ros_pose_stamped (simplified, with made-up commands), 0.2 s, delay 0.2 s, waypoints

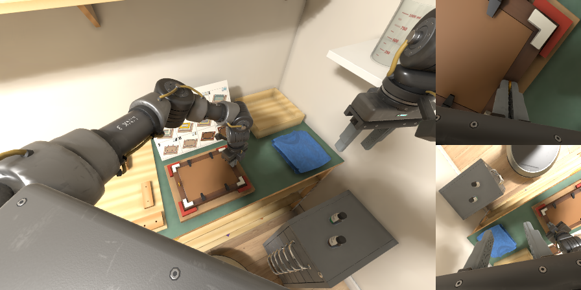R 449 -171 462, 0 0 -100, -42 91 0, 50. L 563 111 64, -1 0 -100, 88 -48 -1, 3. Base. Head 20 52. Camera 120 25 770, 58 21 -79, 34 -94 0
right_pose: {position: {x: 0.4494, y: -0.1709, z: 0.4616}, orientation: {x: 0.214, y: -0.977, z: 0.000, w: 0.002}}
right_gripper: {position: 0.0505}
left_pose: {position: {x: 0.5632, y: 0.1106, z: 0.0642}, orientation: {x: -0.859, y: -0.511, z: 0.002, w: 0.002}}
left_gripper: {position: 0.0034}
base: {forward: 0.0000, left: 0.0000, turn_left: 0.000}
head: {pan: 0.348, tilt: 0.907}

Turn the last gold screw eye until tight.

right_pose: {position: {x: 0.4499, y: -0.1703, z: 0.4617}, orientation: {x: 0.213, y: -0.977, z: 0.002, w: 0.002}}
left_pose: {position: {x: 0.5654, y: 0.1130, z: 0.0643}, orientation: {x: -0.968, y: -0.249, z: 0.001, w: 0.003}}
left_gripper: {position: 0.0004}
base: {forward: 0.0000, left: 0.0002, turn_left: 0.000}
head: {pan: 0.347, tilt: 0.907}
